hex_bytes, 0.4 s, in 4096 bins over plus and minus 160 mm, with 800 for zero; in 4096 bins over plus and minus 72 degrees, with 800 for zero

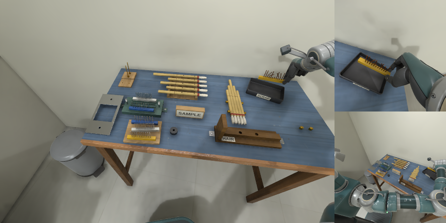R 526 418 529, 3 100 7, 50 -8 86, 1, tips 15 35 124, 16 57 125, 7 45 63, -10 43 56, -22 42 51. Base. Head -8 50. Camera 516, 0 77 64, 100 0 0

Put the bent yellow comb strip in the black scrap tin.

7FA82193D800800800FFF800800800800800800800800800800800800800800800800800800800800
